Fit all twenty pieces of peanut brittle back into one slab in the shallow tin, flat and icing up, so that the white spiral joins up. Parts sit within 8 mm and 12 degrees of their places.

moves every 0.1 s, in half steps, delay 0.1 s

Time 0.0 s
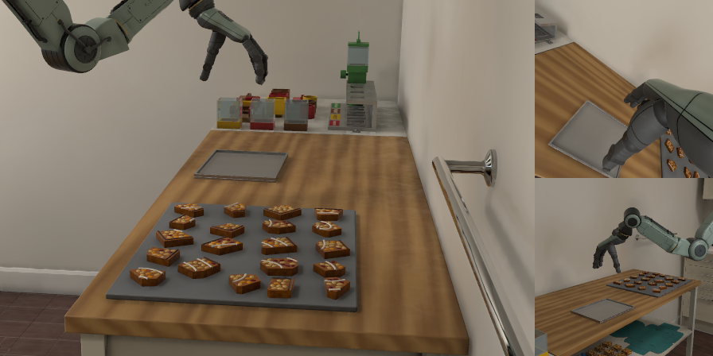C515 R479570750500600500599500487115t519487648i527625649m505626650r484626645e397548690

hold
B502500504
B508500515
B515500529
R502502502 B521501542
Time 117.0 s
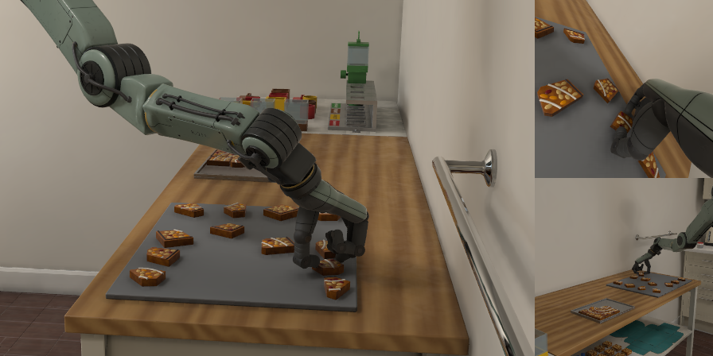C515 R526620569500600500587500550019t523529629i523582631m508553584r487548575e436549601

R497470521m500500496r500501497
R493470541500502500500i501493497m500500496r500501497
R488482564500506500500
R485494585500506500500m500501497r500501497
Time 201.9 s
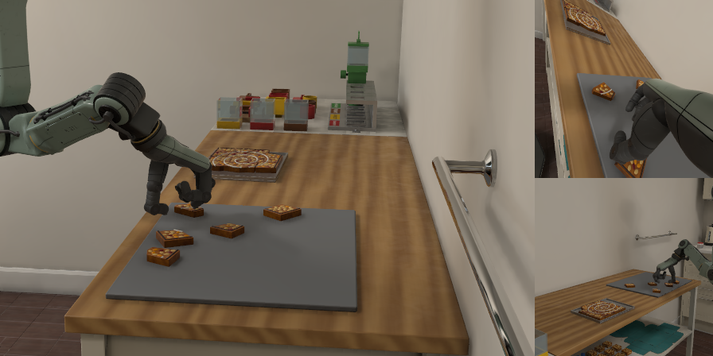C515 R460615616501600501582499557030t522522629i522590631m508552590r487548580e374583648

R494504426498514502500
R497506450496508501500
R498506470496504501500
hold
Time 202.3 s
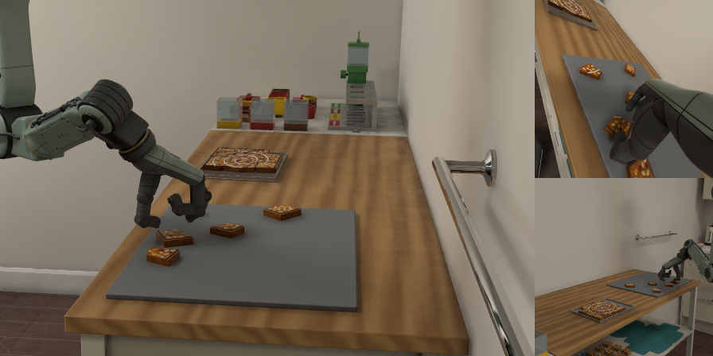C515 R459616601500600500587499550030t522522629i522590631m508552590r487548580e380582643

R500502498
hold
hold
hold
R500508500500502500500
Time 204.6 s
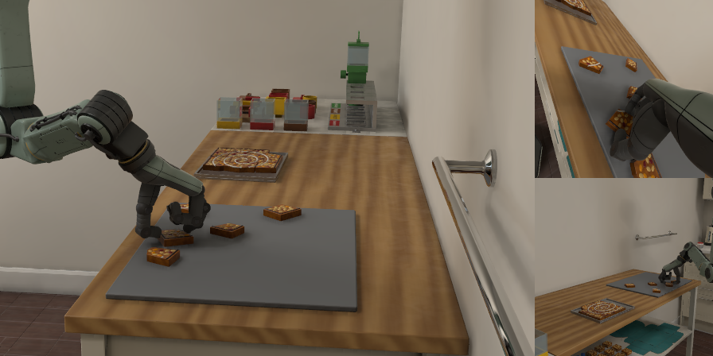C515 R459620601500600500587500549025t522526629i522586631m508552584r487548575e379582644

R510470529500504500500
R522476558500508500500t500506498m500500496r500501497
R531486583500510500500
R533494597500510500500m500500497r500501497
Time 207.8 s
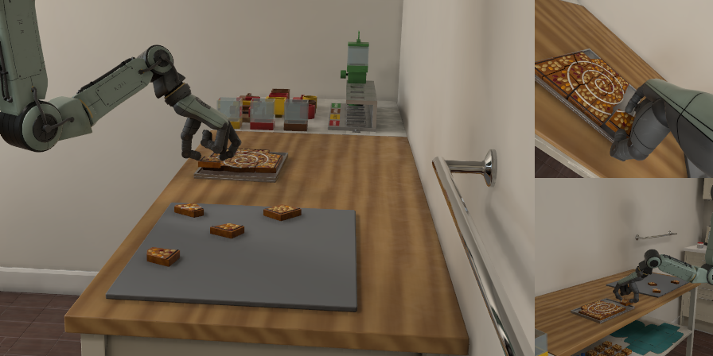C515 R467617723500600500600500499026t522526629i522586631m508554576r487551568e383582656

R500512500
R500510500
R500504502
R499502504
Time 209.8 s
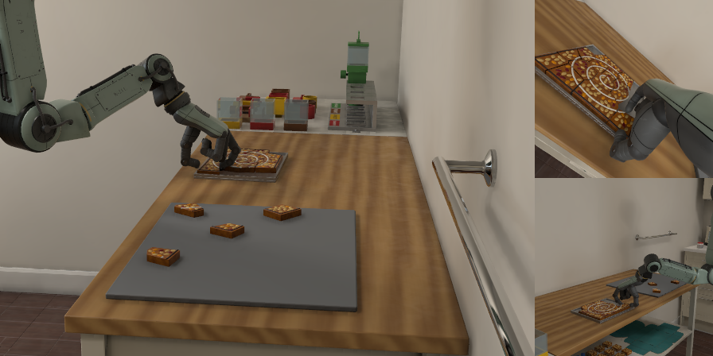C515 R466622725500600500600500499028t522524629i522589631m508553580r487550571e382582656

Rm500500507r500499506
Rr500498505
Rm500500503r500499504
R499490496
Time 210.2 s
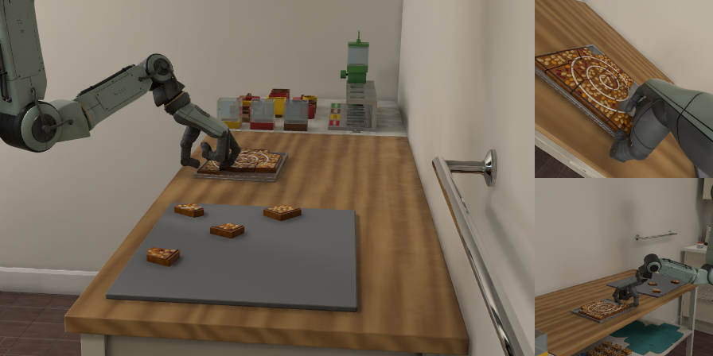C515 R466622725500600500600500499028t522524629i522589631m508553588r487548578e382582656

R499472490500496500500
R498466468500484500500
R496476436500468500500
R495486416500460500500
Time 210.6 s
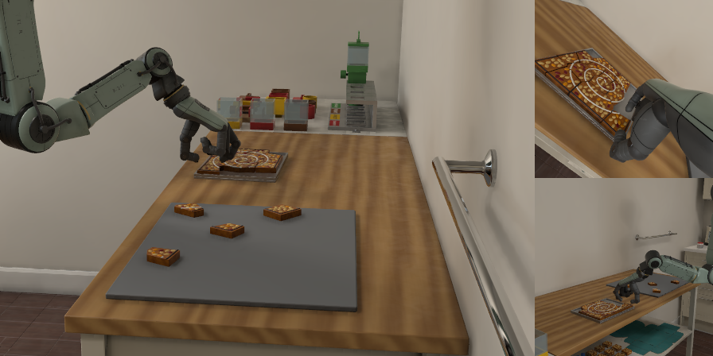C515 R466617721500600500600500504027t522524629i522589631m508552590r487549580e381582653

R493494414500462500500
R493498418500464500500
R494502422500464500500
R496502426498468500500
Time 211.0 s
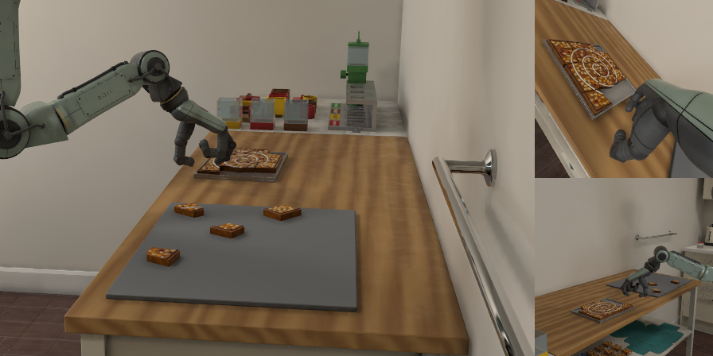C515 R465615703500600501594500533027t522524629i522589631m508552590r487549580e369582643

R496500426498472500500
R494500426500472500500
R494502424500474500500
R494500424498476500500
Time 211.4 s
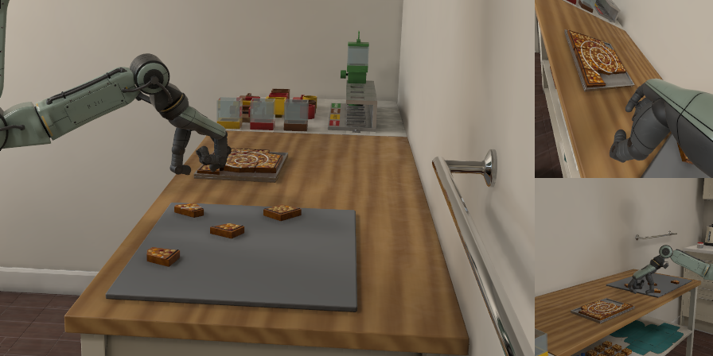C515 R464615686500600501584500554027t522524629i522589631m508552590r487549580e361582644

R494500422498478500500
R496500420498480500500
R495502416498480500500
R495502414498480502500
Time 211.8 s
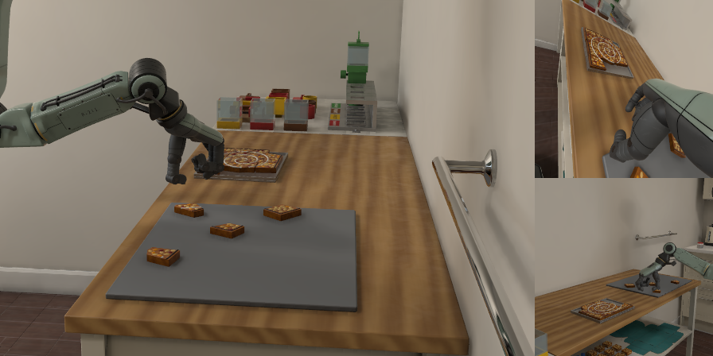C515 R463615669501600501574499568027t522524629i522589631m508552590r487549580e361582648

R495502418496482503500
R496502424496486503500
R496506442498490502500
R497508462498492502500
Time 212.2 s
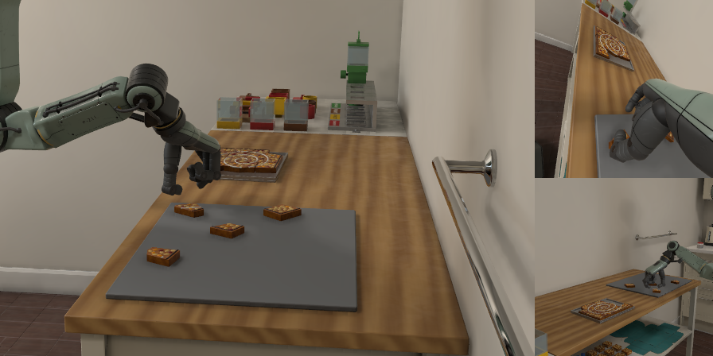C515 R462615651501600501564499577027t522524629i522589631m508552590r487549580e368582650

R500506482
R499504494
hold
hold
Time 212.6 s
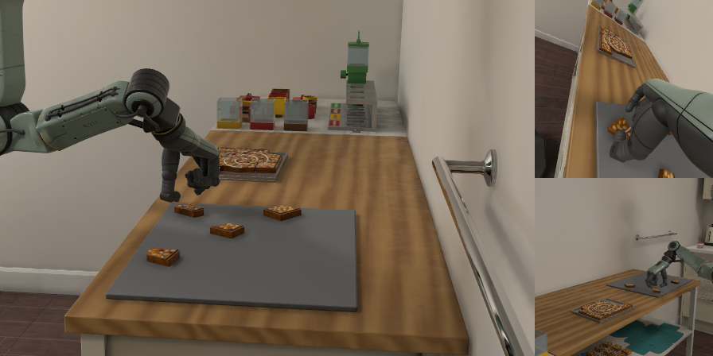C515 R461616646500600501561500579027t522524629i522589631m508552590r487549580e370582650

hold
R500508500
R498516500
R498518500
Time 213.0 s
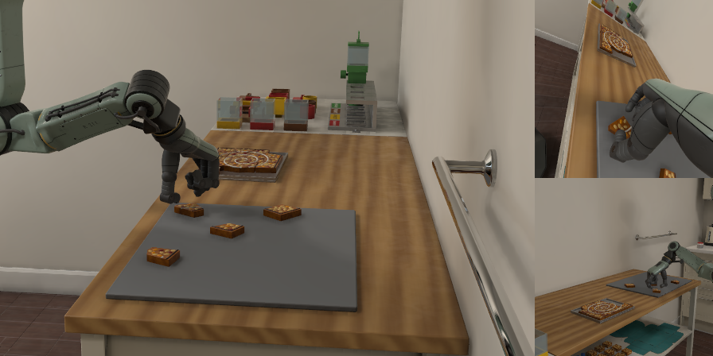C515 R461618646500600500561500579027t522524629i522589631m508552590r487549580e370582650

R498516500
R500510500
hold
hold
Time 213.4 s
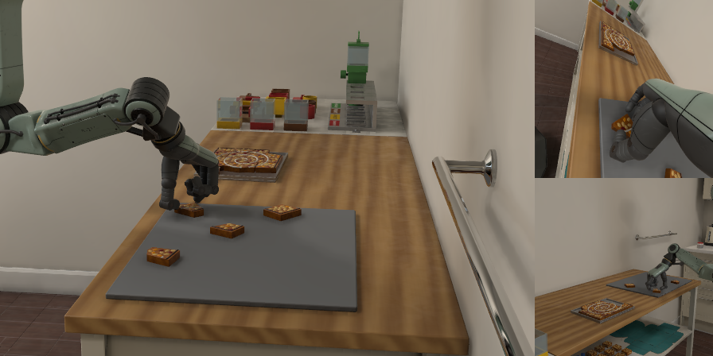C515 R461621646500600500561500579027t522524629i522589631m508552590r487549580e369582650

hold
Rt500504500i500496500
Rt500506500i500495500
Ri500495500
Ri501495500
Rt500499499i501498499
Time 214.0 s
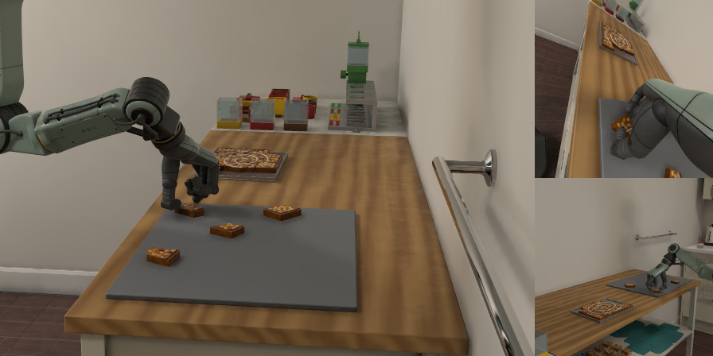C515 R461620646500600500561500579022t522528629i522585631m508552590r487549580e369582650

Rt500501499i501496498m500500498r500500498
Rt500504498i500494497m500499496r500500496
Rt500506498i500495498
R500496500t501507498i501494498m500500496r500500496
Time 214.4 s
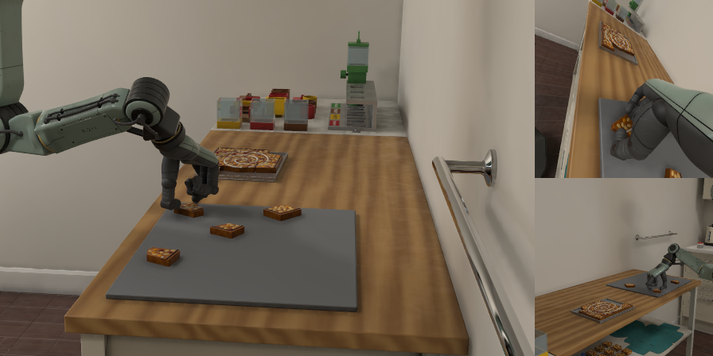C515 R461620646500600500561500579022t522527629i522584630m508551587r487549577e369582650

R500488500m500500496r500500497
R501478508500502500500i501493498m500500496r500500497
R505470520500506500500m500500496r500501497
R510472543500512500500
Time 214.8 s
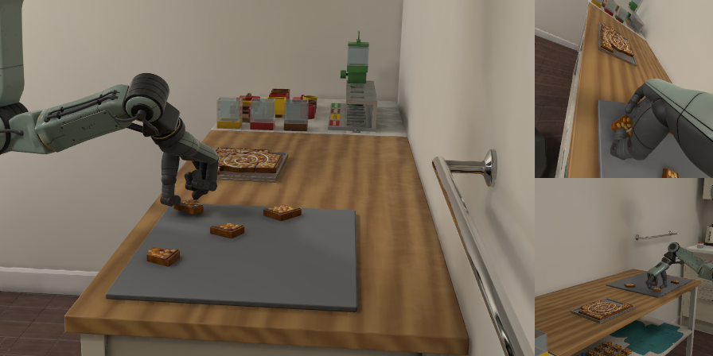C515 R461618646500600500562500579021t523527629i523584631m508551583r487549573e370582650

R517482568500520500500m500500496r500501497
R519492584500524500500t500506498i501494498r500501497
R519496586500526498500m500501497r500501497
R519498584502524498500i501493498r500501498
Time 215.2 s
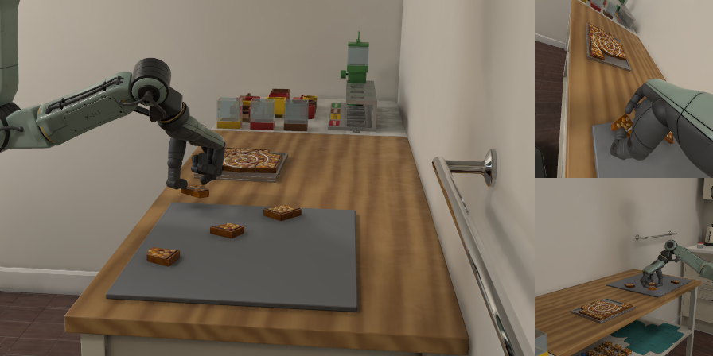C515 R465614662499600499573501568021t522527629i522584631m508551578r487550569e365582648

R519500582502524498500m500502499r500501499
R519500582502524498500m500502499
R519500582502524498500
R521500584502526498500
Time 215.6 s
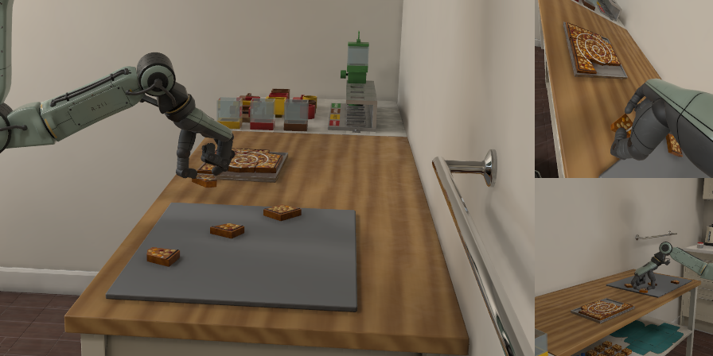C515 R468614678499600499583501555022t522527629i522584631m508554576r487551568e365582646

R522500588502526500500
R522500592502526500500
R523500596500528498500
R523500602500530498500
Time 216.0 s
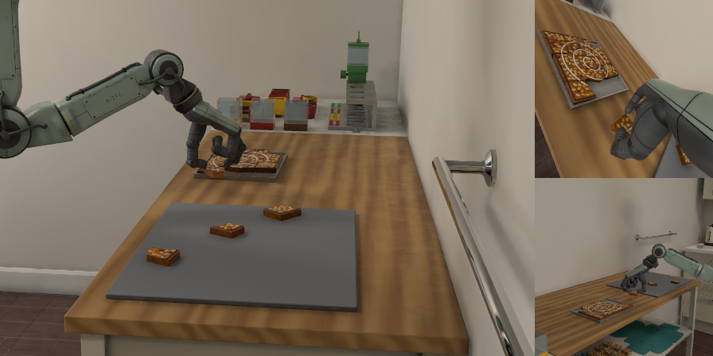C515 R473614698499600500593501537023t522527629i522584631m508554576r487551568e373583646

R523500600502530500500
R520502588502526500500
R515508569502520500500
R510514543502512500500
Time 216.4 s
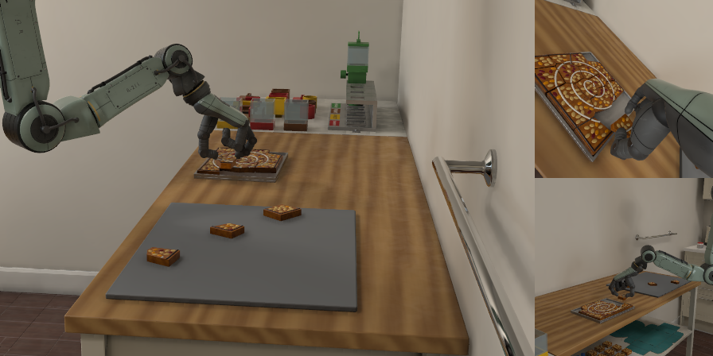C515 R477614719500600499599500516023t522527629i522584631m508554576r487551568e386582656

R505512522502506500500
Ri501494498
R500500500t501503499i501496499
Rm500499502r500500501
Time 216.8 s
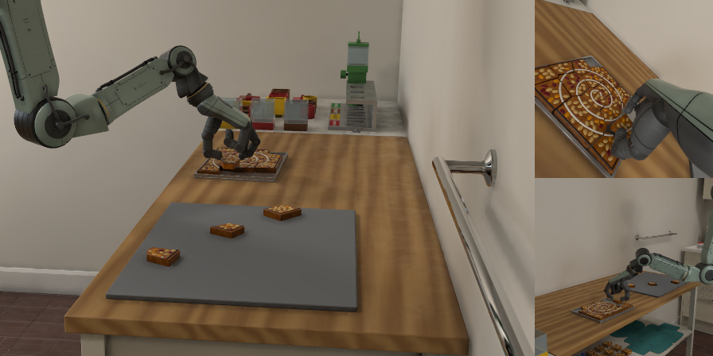C515 R479616725500600500600500510023t522527629i522584631m508554576r487551568e389581660

Ri500497499m500499503r500499503
Rt500503499m500499504
hold
hold
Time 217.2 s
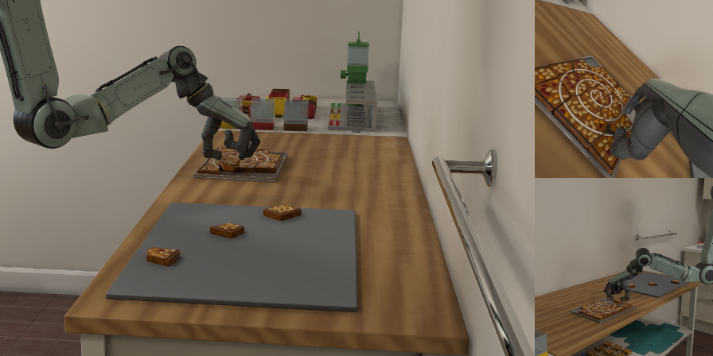C515 R479616725500600500600500510022t523528629i522584631m508553579r487551570e389581660

R502504498500508500500
R503506496500516500500
R501508496498512500500
R500512500
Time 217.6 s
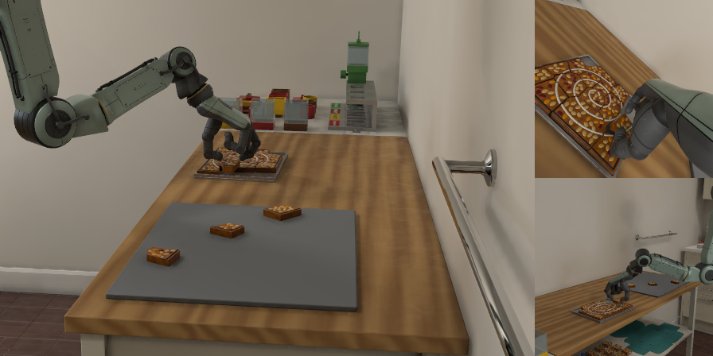C515 R479617725500600501600500503022t523528629i522584631m508553580r487550571e389581661

R498510502
R497506504
R495504505
R495504505
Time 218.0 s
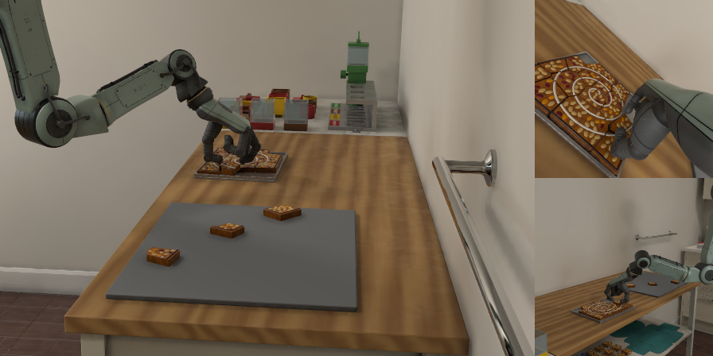C515 R479619725500600500600500502022t523528629i522584631m508553580r487550571e389581661

R498508502
R502512500
R502508498
hold
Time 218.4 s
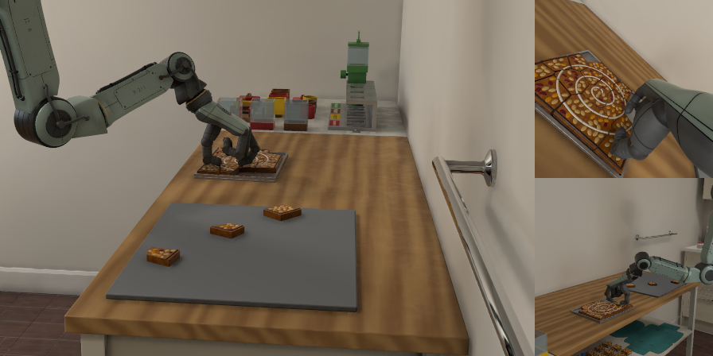C515 R478621726500600500600500502022t523528629i522584631m508553580r487550571e389581661

Ri501496498r500500501
hold
R500502500t500502499i501497499
Rt500501500i500499500r500500499
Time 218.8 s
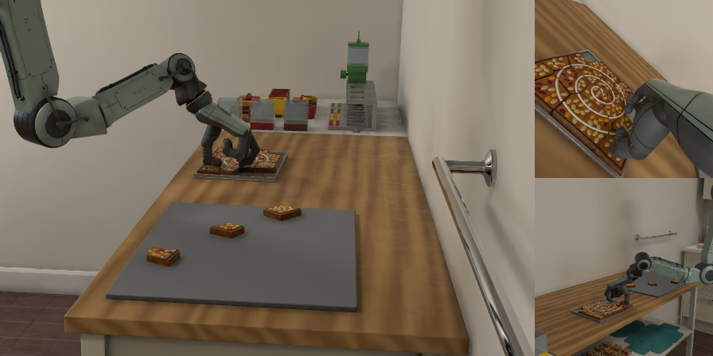C515 R478621726500600500600500502022t523528629i523584630m508553580r487550571e389581661

Rt500499500i500500501r500500499
Ri500501500
Rt500499500i500502500
Rt500498500
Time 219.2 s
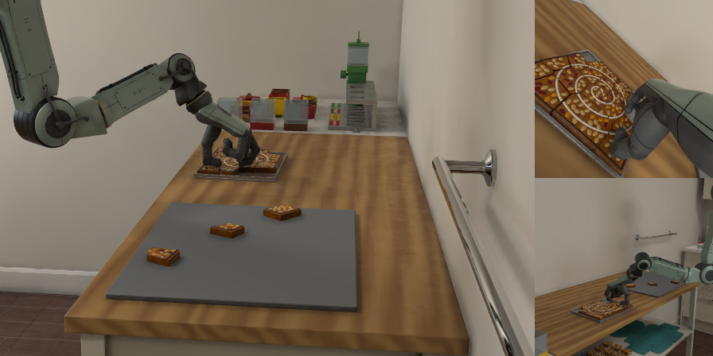C515 R478621726500600500600500502023t523526629i523585630m508553580r487550570e389581661

Rt500499500i499502501
Ri499502501
Ri499502501
Ri499502501
hold
R500498498i499502501
R499484494
R498470482500496500500i500502500
